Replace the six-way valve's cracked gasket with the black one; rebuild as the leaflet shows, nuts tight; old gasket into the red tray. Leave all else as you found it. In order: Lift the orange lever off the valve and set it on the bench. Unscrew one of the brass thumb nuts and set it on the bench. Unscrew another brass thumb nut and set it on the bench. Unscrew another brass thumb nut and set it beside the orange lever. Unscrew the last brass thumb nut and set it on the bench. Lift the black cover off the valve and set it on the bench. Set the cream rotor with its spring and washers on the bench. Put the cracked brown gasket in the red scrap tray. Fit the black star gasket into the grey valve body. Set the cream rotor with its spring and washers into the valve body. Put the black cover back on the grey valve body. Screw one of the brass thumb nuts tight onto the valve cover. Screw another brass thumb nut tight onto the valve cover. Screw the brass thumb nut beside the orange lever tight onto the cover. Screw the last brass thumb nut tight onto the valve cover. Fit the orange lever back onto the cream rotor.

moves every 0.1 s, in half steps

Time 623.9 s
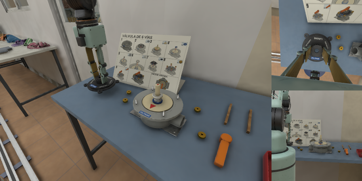C533 R450572402501600500579500438053e422381362

R540436471
R560442454
R574452444
R580460440
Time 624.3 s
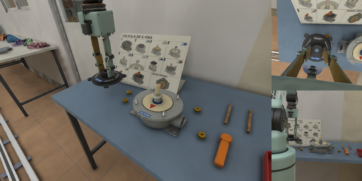C533 R463560392499600501579501438053e424374348

R583466439
R581468438
R581466438
R581464438
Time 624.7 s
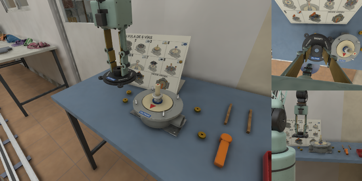C533 R481552379499600501579502438053e431371335

R582466437
R581468438
R581466438
R581466438
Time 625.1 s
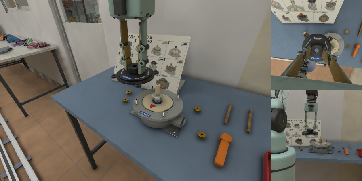C533 R499545366499600501579502438053e436369324

R583472439
R580480440
R567496449
R549514462
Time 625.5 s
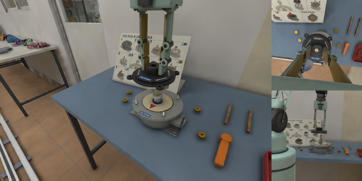C533 R514542354499600501579502438053e443370317

R529526483
R510526494
R500516500
hold
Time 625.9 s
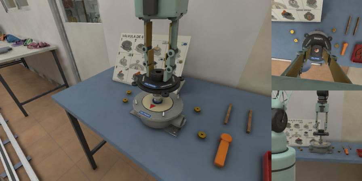C533 R517546352500600500578500438053e447373317

hold
hold
R500508500
R500520500
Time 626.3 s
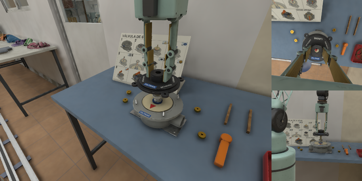C533 R517547352500600500579500438053e447373317

R500536500
R500544500
R502544501
R500540500
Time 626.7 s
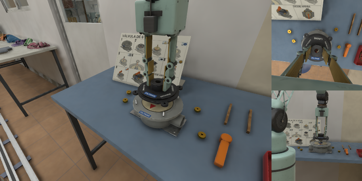C533 R517557352500600500578500438053e453377320

R498534499
R498530499
R500526500
R502522501
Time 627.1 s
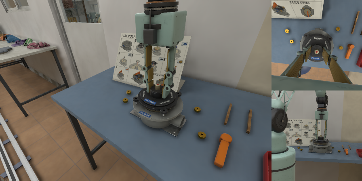C533 R517564352500600500578500438053e457381322

R500518500
R500518500
R500516500
R500514500
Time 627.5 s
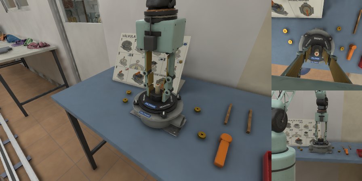C533 R517568352500600500578500438053e460383324

hold
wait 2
R500502500500500500520
hold
hold
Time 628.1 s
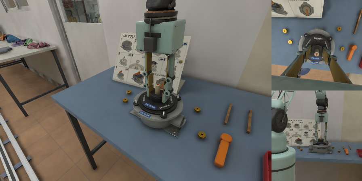C533 R517568352500600500578500438054e460384324

hold
hold
hold
R500492500500498500500
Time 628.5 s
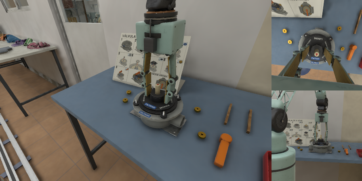C533 R517568352500600500579500438073e460384324

R500480500500492500500
R500456500500484500500
R500430500500474500500
R498416499500468500466
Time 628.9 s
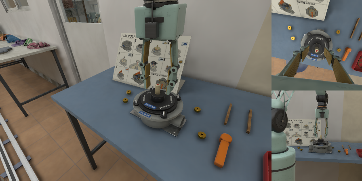C533 R517557352501600500587500451073e454379321

R499418502499464502500
R491440509499464502500
R474470520499464502500
R455500535499462502500
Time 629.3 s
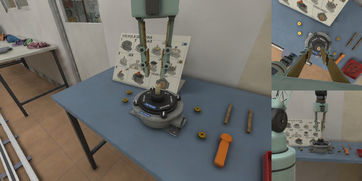C533 R513546355500600500597500477039e445372318

R438528551499462502500
R428544557500464500500
R424552560500464500500
R427556559502464501500
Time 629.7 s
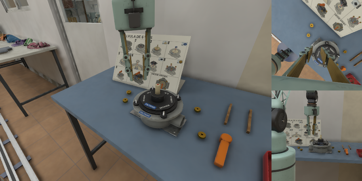C533 R497556368501600499600499505039e442373328

R427560559501464503500
R432564553503464504500
R439572548504464502500
R456576533504464502500
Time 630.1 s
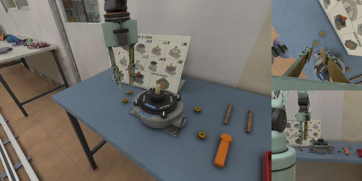C533 R483570379501600499595500532039e441380342

R475576518503466504500
R494566503503472504500
R500548500502480501500
R500526500503490499500
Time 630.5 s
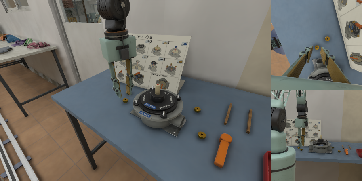C533 R481583380500600499587500550039e448388351

R500510500
hold
hold
hold
R500508500500498500500
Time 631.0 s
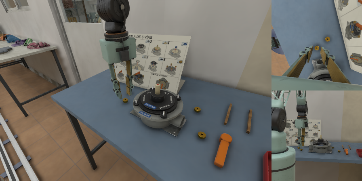C533 R481584380500600500587500550039e449389351

R500518500
R502530501
R500534500
R500528500
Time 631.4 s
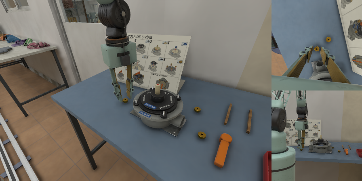C533 R481589380500600500586500551039e452393354

R500518500
R500508500
hold
hold
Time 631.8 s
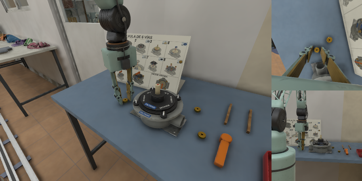C533 R481592380500600500586500551039e453395355

R500500500500500500473
hold
hold
hold
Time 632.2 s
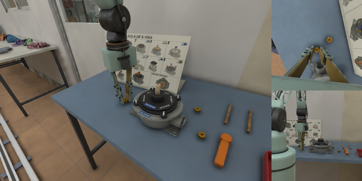C533 R481592380500600500586500551022e453395355

hold
hold
hold
hold
R500488500500492500500
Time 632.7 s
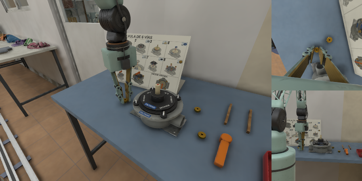C533 R481592380500600500586500551022e453395355

R500472500500480500500
R501450498500464500500
R502436496500450500500
R508428480499442502500
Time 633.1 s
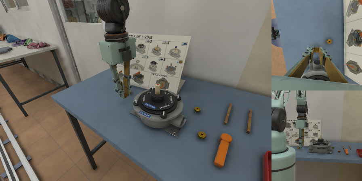C533 R482582380501600500570499572022e448388350

R518430460499438502500
R530436441499436502500
R537442429499436502500
R539452421497438501500
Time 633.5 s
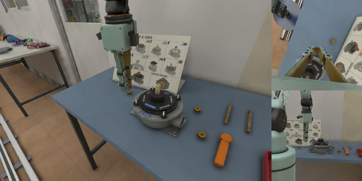C533 R487568368500600501529499596022e444378335

R538460418496440498500
R536474426496440498500
R529488439496444498500
R520506461496458500500
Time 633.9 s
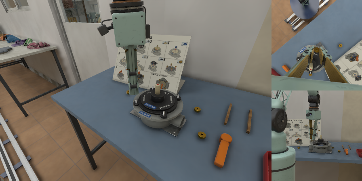C533 R495561353500600502484498599022e445374322

R508516480496474500500
R504514493496486498500
R499504497
hold
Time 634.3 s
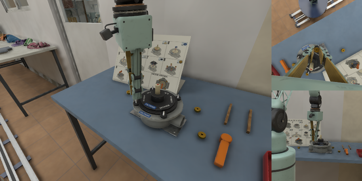C533 R496564350500600500471500596022e448375323

hold
R500504500
R500506500
R500510500
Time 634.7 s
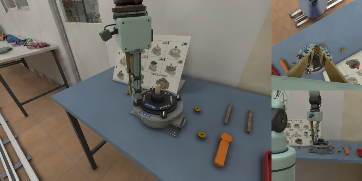C533 R496564350500600500471500596022e448375323

R500512500
R500514500
R500514500
R500514500
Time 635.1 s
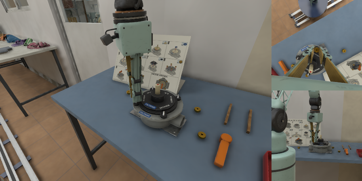C533 R496567350500600500471500596022e450377324

R500512500500502500500
R500506500502514501500
R500504500502530501500
R500504500500552500500
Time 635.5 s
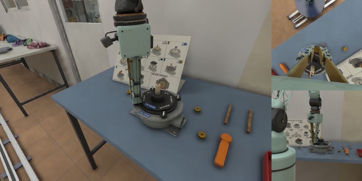C533 R496568350500600500482500598022e451378324

R500504500500572500500
R500504500500582500500
R500504500500584500500
R500504500500582500500
